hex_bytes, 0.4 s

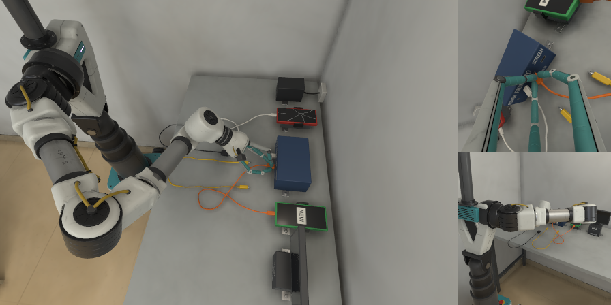R 120 728 407, 73 67 -9, -67 74 8, 6, tips 0 1 196, 11 7 198, -12 7 198. Base. Camera 781, -3 84 53, 100 3 0

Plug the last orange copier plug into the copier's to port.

80A7EE820800800800EDD80080E8037DA7EC7EB82F7F37EA800800800
